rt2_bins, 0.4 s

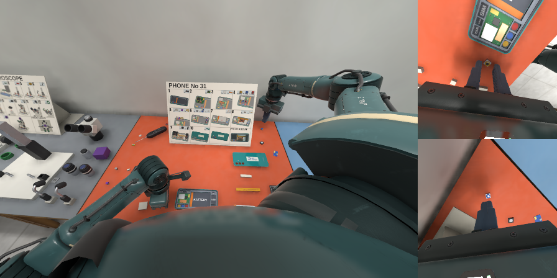R 417 -634 70, -1 -1 -100, -97 -24 1, 0. L 343 -19 24, 3 6 -100, -89 45 0, 23. Base. Head -34 47. Camera 95 -45 558, 56 -39 -73, -56 -83 0

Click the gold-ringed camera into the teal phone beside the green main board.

0 128 128 128 128 128 128 255 128 127 130 119 132 73 202 128 128 128 128 128
